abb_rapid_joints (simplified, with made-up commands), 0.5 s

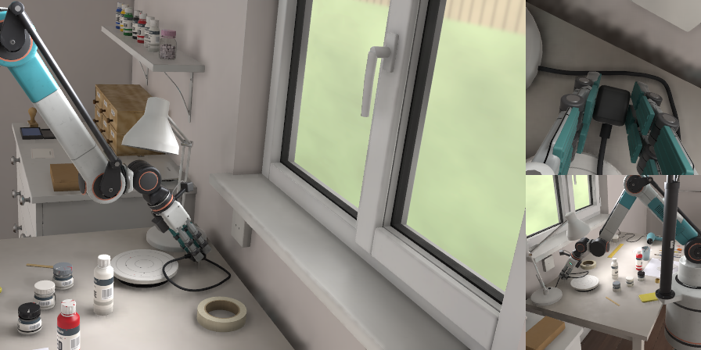R joints -52 45 148 -4 54 -5, 503 581 59, 40 43 -81, 82 -56 11, 35. Torso joints 42. Camera 1172 -829 809, -32 89 -33, 93 37 9
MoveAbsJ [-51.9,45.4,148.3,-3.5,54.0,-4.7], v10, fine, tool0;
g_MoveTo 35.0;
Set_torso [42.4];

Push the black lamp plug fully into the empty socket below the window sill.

MoveAbsJ [-52.2,45.0,149.9,-8.0,48.8,-33.0], v40, fine, tool0;
g_MoveTo 24.3;
